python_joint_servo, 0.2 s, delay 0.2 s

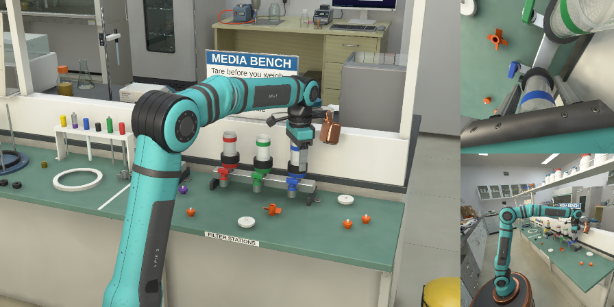R joints 19 13 88 0 78 39, 747 -238 121, 0 0 -100, 85 53 0, 68. Camera -781 -561 796, 87 31 -38, 33 -94 -1
arm.servo_j([0.334, 0.223, 1.543, 0.003, 1.370, 0.676])
arm.gripper.move(0.068)

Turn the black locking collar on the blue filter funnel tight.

arm.servo_j([0.333, 0.224, 1.541, 0.002, 1.371, 1.185])
arm.gripper.move(0.029)
